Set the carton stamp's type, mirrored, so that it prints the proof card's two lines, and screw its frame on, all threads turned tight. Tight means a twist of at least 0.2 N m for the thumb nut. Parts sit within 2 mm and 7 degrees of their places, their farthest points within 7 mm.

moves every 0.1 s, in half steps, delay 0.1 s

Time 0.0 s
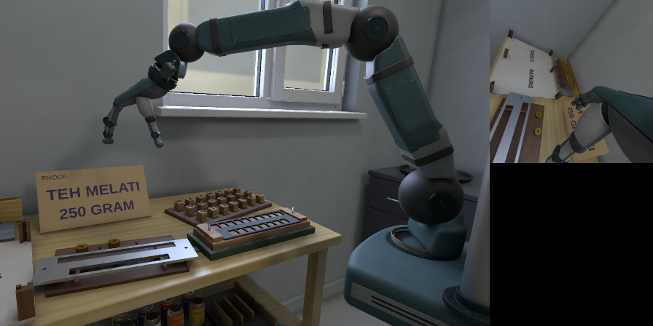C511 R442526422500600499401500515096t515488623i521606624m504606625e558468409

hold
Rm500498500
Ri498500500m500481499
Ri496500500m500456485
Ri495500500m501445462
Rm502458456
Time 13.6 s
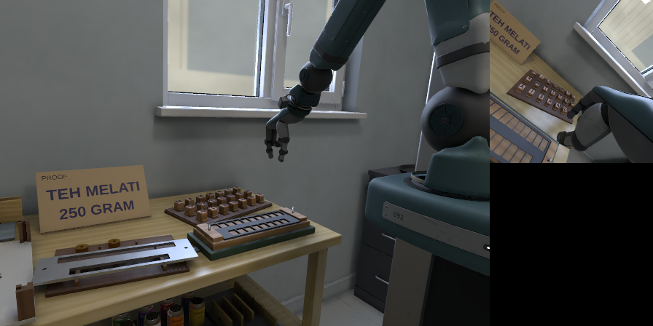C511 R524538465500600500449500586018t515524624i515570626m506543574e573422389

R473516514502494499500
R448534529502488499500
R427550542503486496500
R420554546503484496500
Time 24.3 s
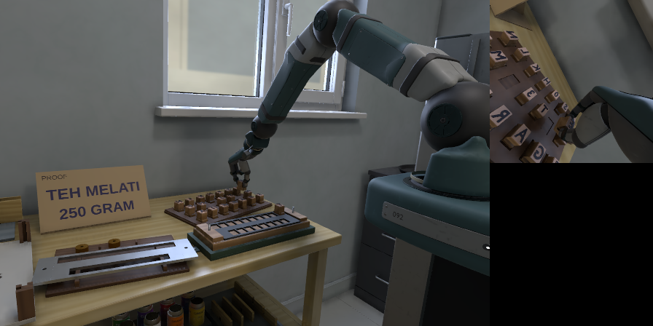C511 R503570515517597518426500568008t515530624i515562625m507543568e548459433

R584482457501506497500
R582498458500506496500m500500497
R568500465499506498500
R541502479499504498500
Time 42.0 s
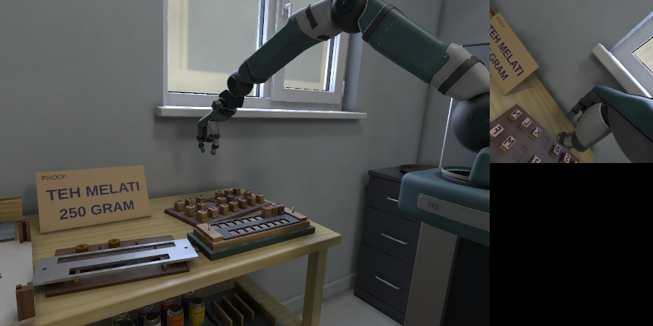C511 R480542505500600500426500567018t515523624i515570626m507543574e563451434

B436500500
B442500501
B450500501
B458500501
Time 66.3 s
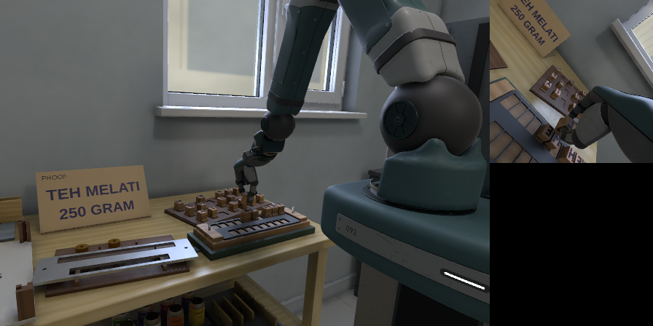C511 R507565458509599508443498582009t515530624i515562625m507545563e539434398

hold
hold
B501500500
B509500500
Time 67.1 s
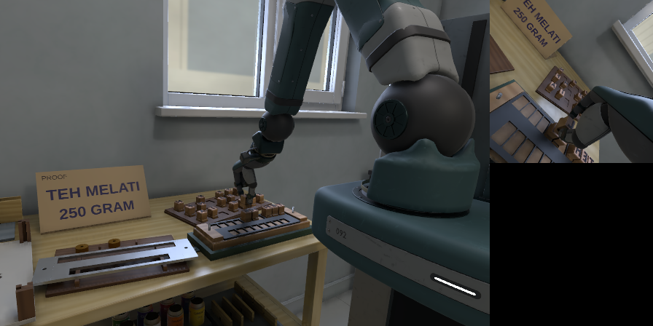C511 R503565453509599507444499583009t515530624i515562625m507545563e534433393

hold
hold
hold
hold
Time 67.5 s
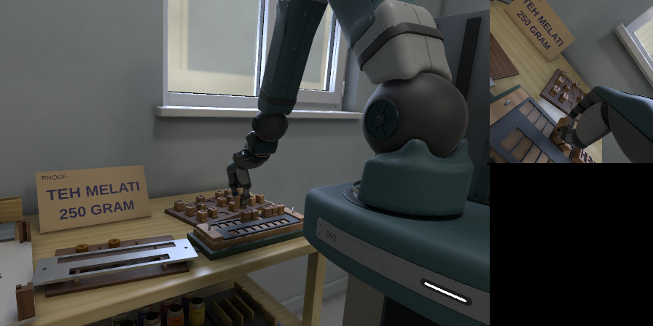C511 R502566452509599507444500583009t515530624i515562625m507545563e532433392

hold
R500518500501502502500
R497536499
R497544499
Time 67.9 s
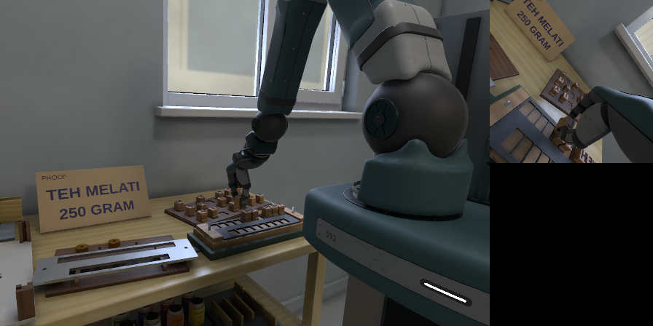C511 R501567451509599507444499583009t515530624i515562625m507545563e532434393

R498538501
R500528500
R500518500
R500512500
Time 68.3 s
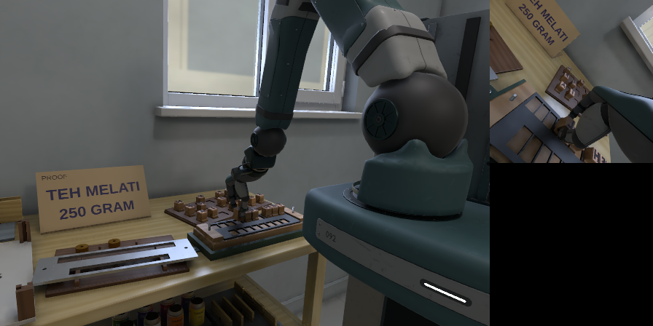C511 R501574452509599507444499583009t515530624i515562625m507545563e529439399

R500508500
hold
R500502500
hold
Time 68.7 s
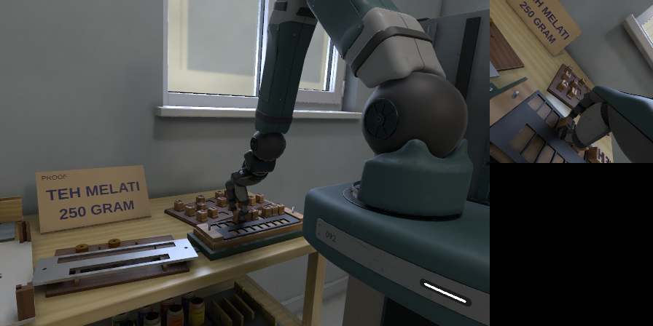C511 R501576452509599507444499583009t515530624i515562625m507545563e528441400

hold
Rt501508498i501493498
Rt500503499i500498499
Rt500499500i500501500
Rt500497500i500503500
Rt500495500i500505500
Rt500494500i500507500m500498503
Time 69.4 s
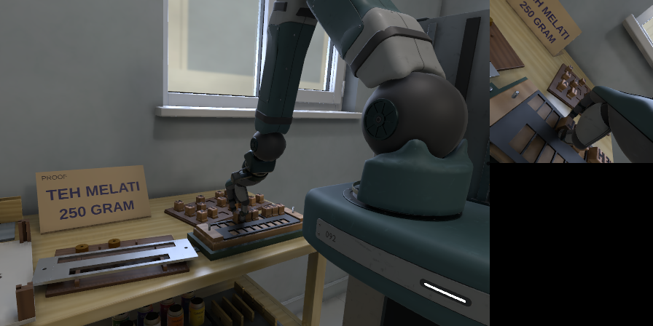C511 R501576452509599507444499583012t515528624i515565625m507545563e528441400

Rt500497500i500505500m499500506
Ri500502500m499500506
R500494500m500500506
R498468501m500499505
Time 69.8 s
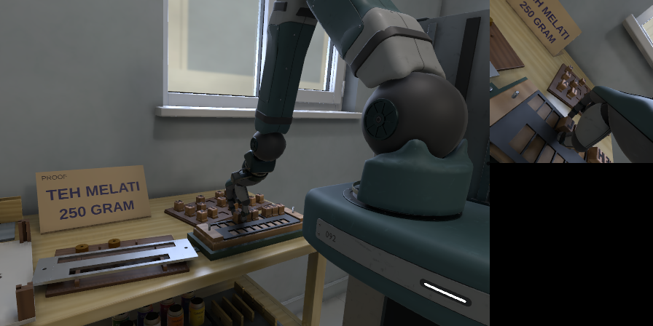C511 R501576452509599507444499583019t515524624i515570625m506545568e528441400

R494438501500500500500m500499504
R481412507500498500500m500500502
R465408516500494500500m500500502
R439432531501488497500m500500501
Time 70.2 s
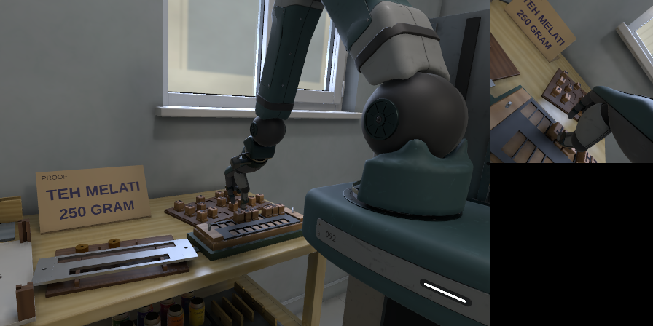C511 R498563453508599508443498582018t515524624i515570625m506543573e532432389

R419468539502482495500
R411516541504478494500
R414552538505478493500
R424566532506480495500
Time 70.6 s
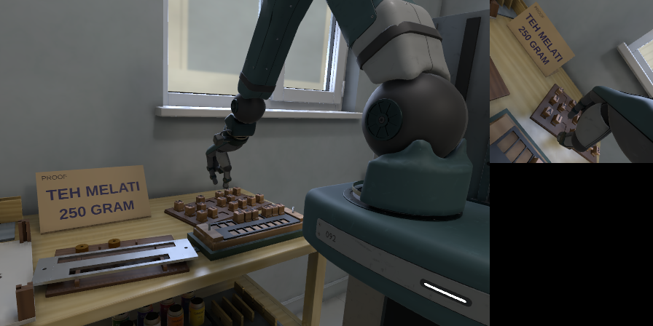C511 R485558460510599509434500576018t515524624i515570625m506543574e528434391

R439558527504484495500
R464536514504490498500
R487514505
hold
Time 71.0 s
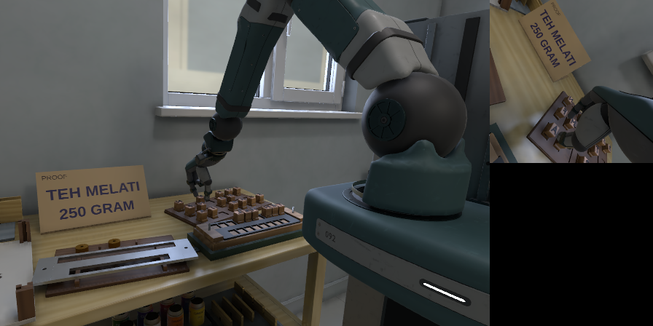C511 R473569465513598513426501568018t515524624i515570625m506543574e519444399

R499500498
hold
hold
R503526501500498500500
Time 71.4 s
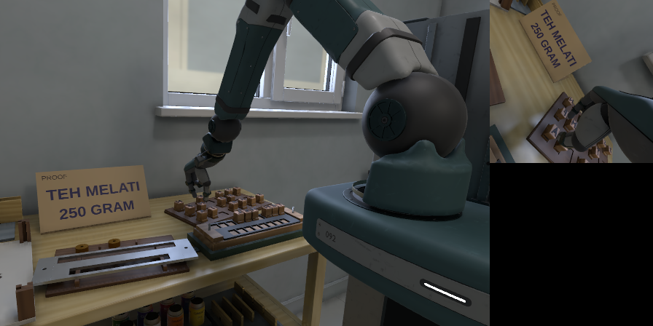C511 R473569465512598514426500567018t515524624i515570625m506543574e519445399

R504552503501498497500
R505562506
R506552508
R505534504501502502500t500504500i500496500m500500499
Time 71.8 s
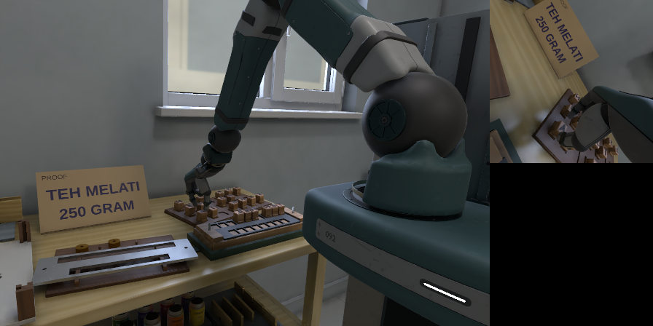C511 R474577466514598514425501567018t515524624i515570625m506543574e516450403

R504520503m500500501
R501510502i500495500
Rt500503500i500495500m500500501
R500502500i500495500
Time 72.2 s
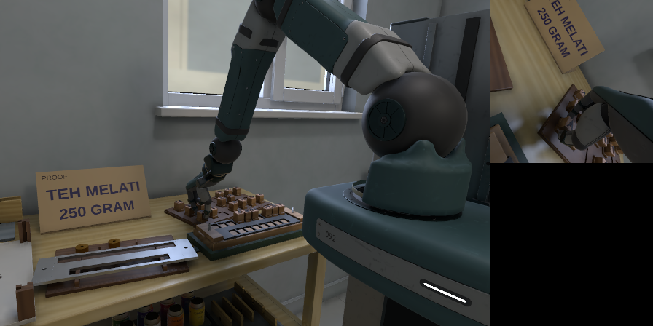C511 R474583467513598514426500567012t515527624i515566625m506543574e515454406

Rt500503500
Rt500499500i500499499
Rt500503499i500495498m500500499
R500498500t501507498i501492497m500500497
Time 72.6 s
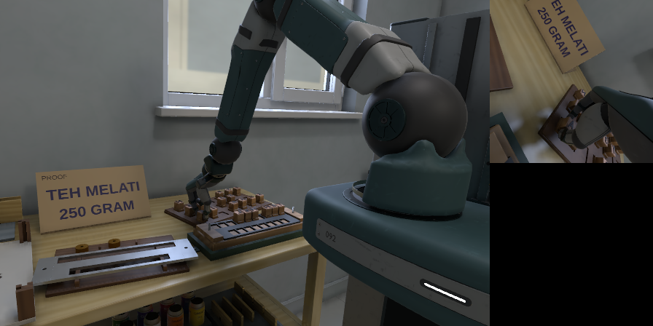C511 R474583467513598514426500567010t515528624i515563625m506543575e515454406

R500492500t501510498i501491498
R500482500m500500497
R502458499m500500497
R504436498t501509498m500500497
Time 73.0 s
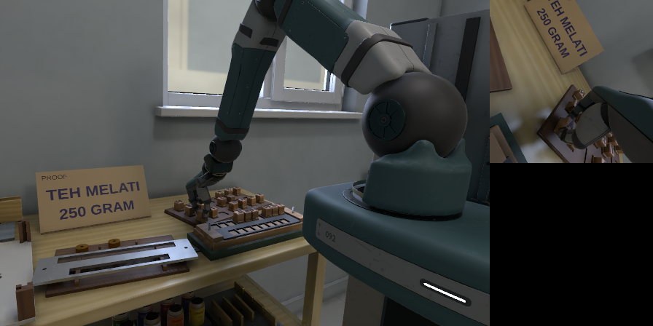C511 R474581467513598514426500567008t515529624i515562625m507543572e515453406

R523426493500504500500m500500497
R546430485498510501500
R573456476497516504500i502491497m500500497
R587482469497520504500
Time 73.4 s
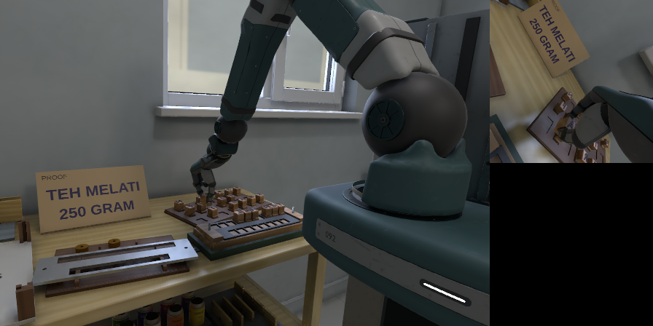C511 R479568465513598514428500570008t515529624i515562625m507544568e521442399

R586498471497520504500m500500497
R571500477496516502500
R543500487498510501500m500500497
hold
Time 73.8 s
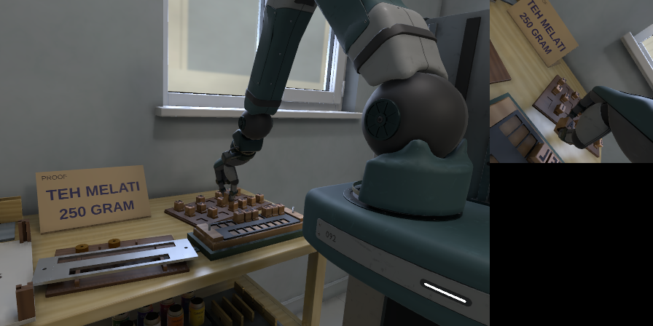C511 R495565459511599511438499578008t515529624i516562625m507544565e529436395

hold
Rm500501499
hold
hold
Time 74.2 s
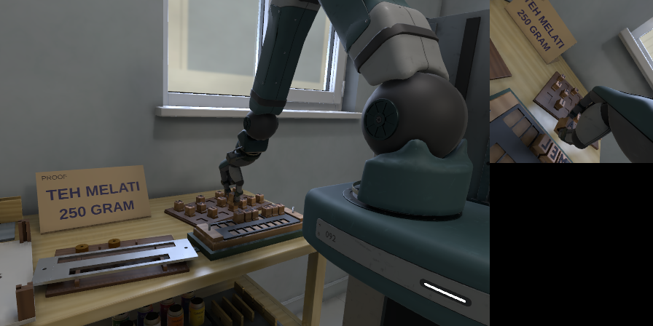C511 R497565459512599510439499579008t515529624i516562625m507544563e530436395

B504500500
B516500500
B529500500
B535500500
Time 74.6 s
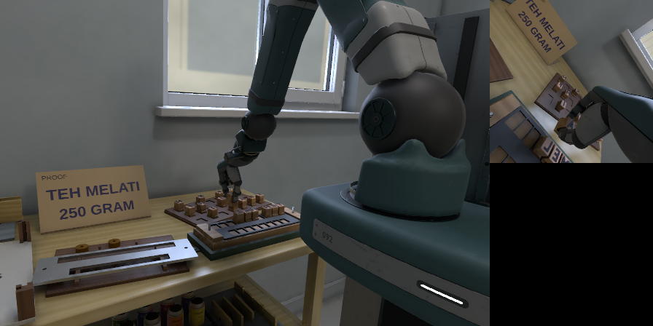C511 R492566456511599510439499579009t515529624i516562625m507545562e525436391

B527500500
hold
hold
hold
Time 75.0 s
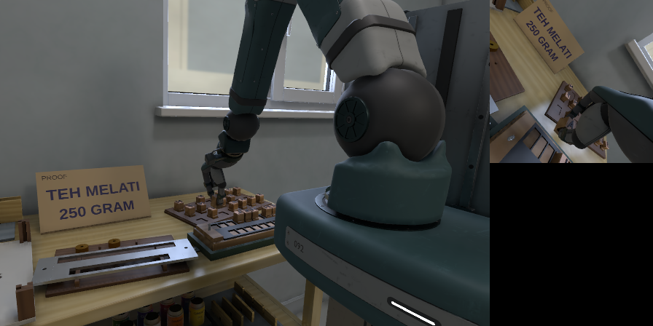C511 R486566451512599510439499579009t515529624i516562625m507545562e519436387

hold
hold
hold
R520500494500504500500
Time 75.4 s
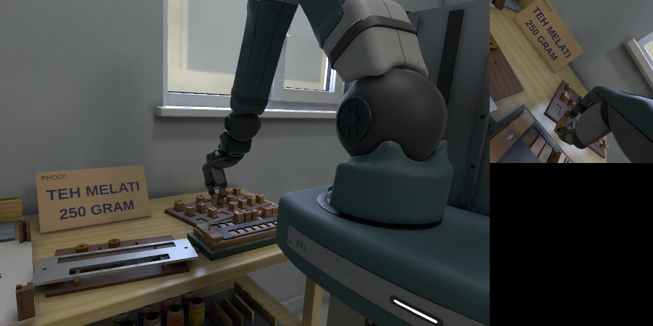C511 R486566452512599510439499579009t515529624i516562625m507545562e520436388

R537500485500506500500
R547500483500508500500
R545500483500508500500
R529500492
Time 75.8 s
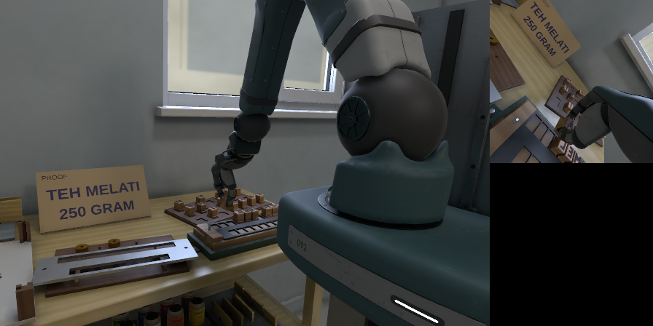C511 R493566449512599510442499582009t515529624i516562625m507545562e522435387

hold
hold
hold
R503518501500502500500t502510497
R504536500i501492498
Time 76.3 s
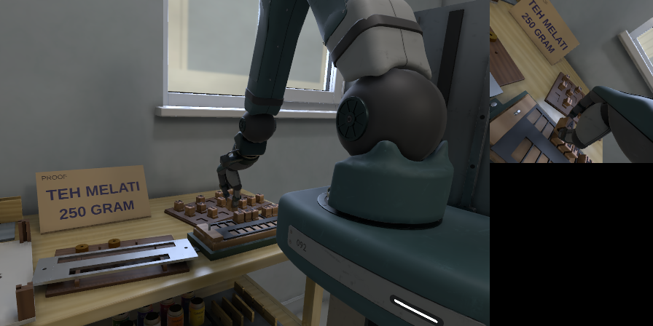C511 R496566448512599510444499583009t515529624i516562625m507545562e524434386

R503544501
R500538500
R499528498
R500520500503500501500
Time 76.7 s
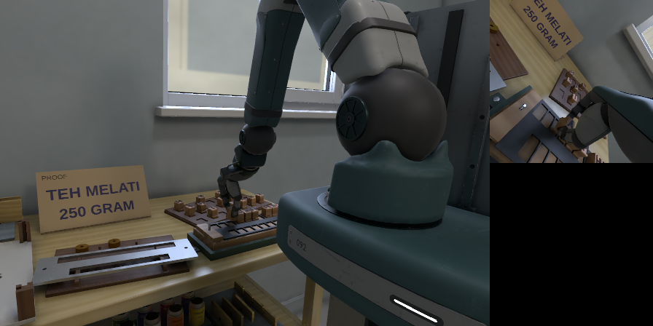C511 R496574448512599509444499583008t516530624i516563625m507545562e521439393

R500512500
R500508500500500500500
R500504500
R500502500
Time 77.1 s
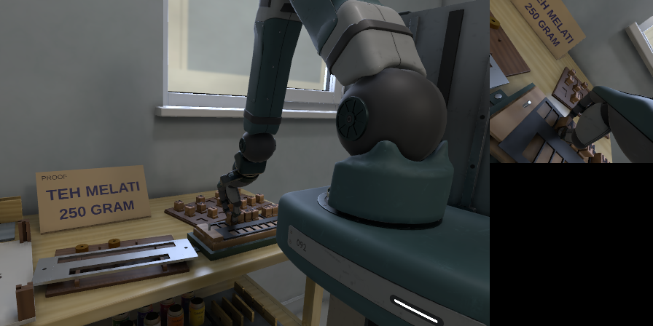C511 R496576448512599510444498583008t516530624i516563625m507545562e520441394

Rt500508498
hold
Rt500506499i500493498
Rt500502499i500498499
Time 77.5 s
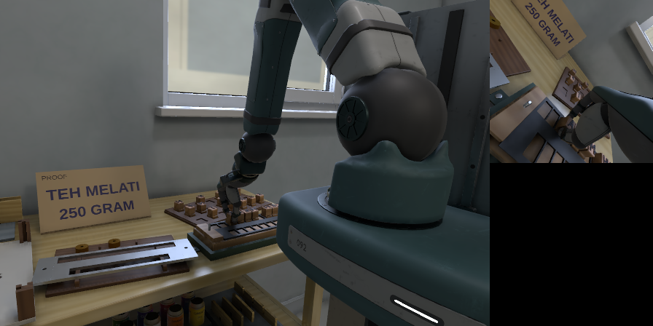C511 R496576448512599510444498583008t516530624i516563625m507545562e520441394

Rt500499500i500501500
Rt500497500i500503500
Rt500495500i500505500
hold
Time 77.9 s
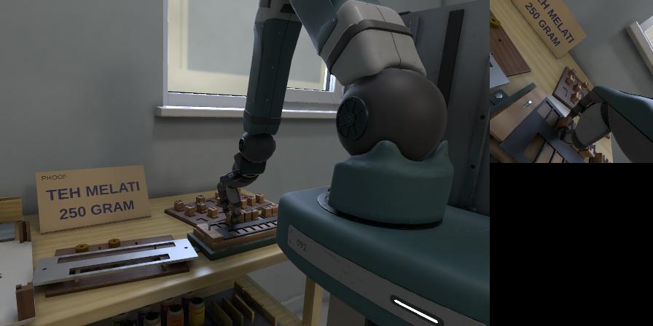C511 R496576448512599510444498583011t516529624i516564625m507545562e520441395

Rt500498500i500504500m500499503
Rt500499500m500499507
R500494500m500498507
R500468500t499499501m499500506
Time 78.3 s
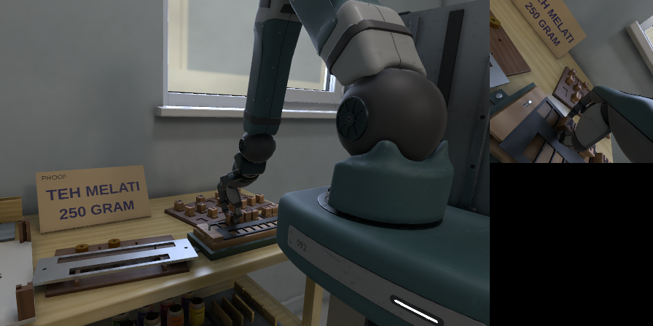C511 R496576448512599510444498583016t516525624i516569625m507543567e520441394

R496436500m499500505
R486410498500496500500
R470400498500494500500
R445408499500488500500m500501502
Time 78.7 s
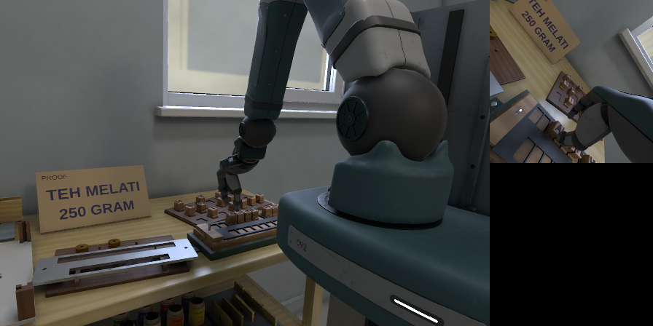C511 R495565448512599510444498583018t515524625i516570625m506543573e523434386

R423426499500484500500
R402460498498482501500
R388490497496482502500
R384518497496486505500
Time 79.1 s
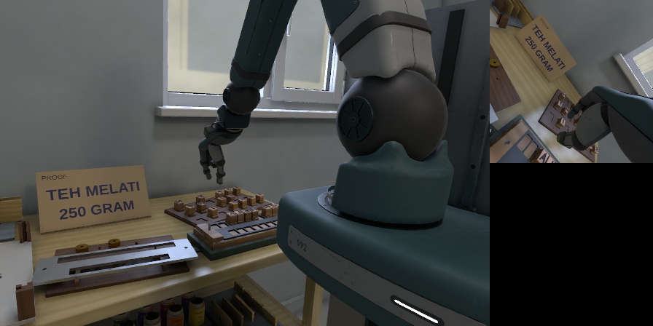C511 R478550448510599511434498575018t515524625i516570625m506544574e521429377

R384532497493492508500
R388542497492498511500
R390548496490502512500
R391552497488504513500
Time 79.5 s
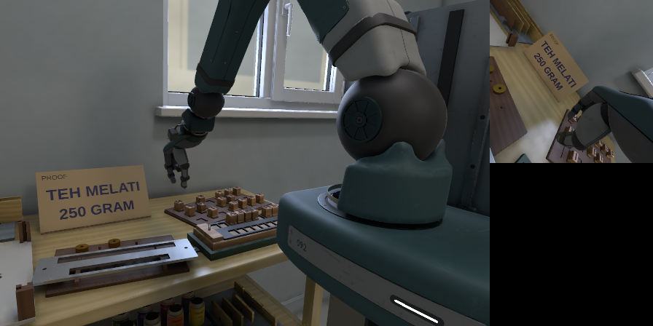C511 R458556448506600507431499572018t515524625i516570625m506544574e512435381

R394552498488506511500
R404546497489506510500
R422538497491506509500
R453522497
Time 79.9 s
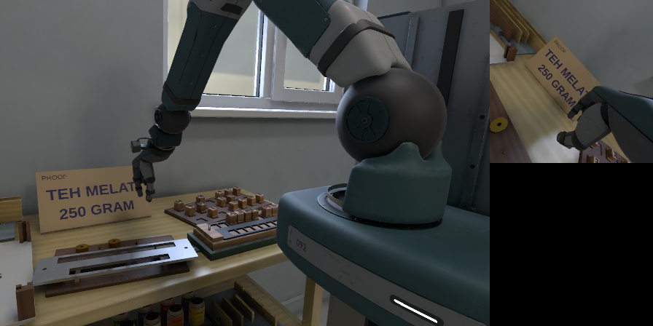C511 R435566448498600498433500575018t515524625i516570625m506544574e497448388

hold
hold
hold
hold
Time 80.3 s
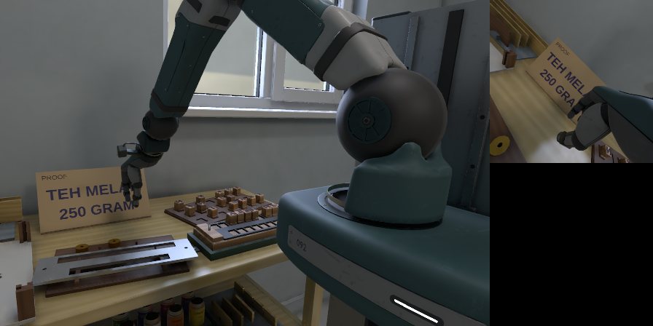C511 R431568448497600497434500575018t515524625i516570625m506544574e496450388

hold
B495500500
B487500500
B476500500
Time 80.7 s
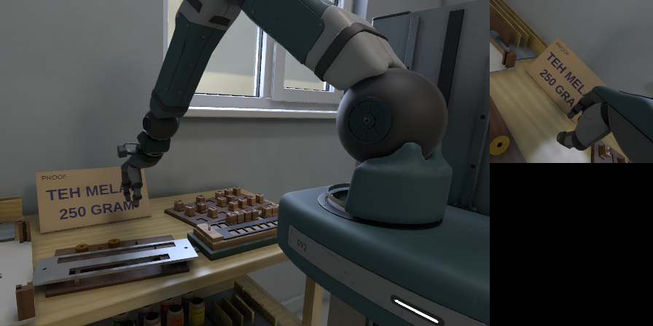C511 R432568448497600497434500575018t515524625i516570625m506544574e496450389

R503500501 B467500500
B458500500
B450500500
B443500500
